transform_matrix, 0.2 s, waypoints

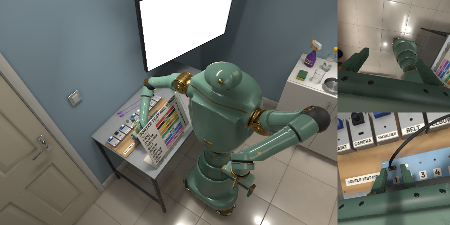R 288 -525 54, 3 -48 -87, -100 -7 0, 32. L 378 287 500, 0 0 -100, 0 -100 0, 110. Base. Camera 808 405 1487, -44 -47 -77, -64 76 -10
right matrix: 0.063 -0.998 0.032 0.288 -0.872 -0.070 -0.485 -0.525 0.486 0.002 -0.874 0.054; gripper: 0.032
left matrix: 1.000 0.000 -0.003 0.378 0.000 -1.000 0.001 0.287 -0.003 -0.001 -1.000 0.500; gripper: 0.110
base: 0.000 0.000 0.000

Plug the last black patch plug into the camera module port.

right matrix: 0.062 -0.998 0.033 0.289 -0.873 -0.070 -0.484 -0.525 0.485 0.001 -0.875 0.056
left matrix: 1.000 0.000 -0.003 0.378 0.000 -1.000 0.000 0.288 -0.003 0.000 -1.000 0.500
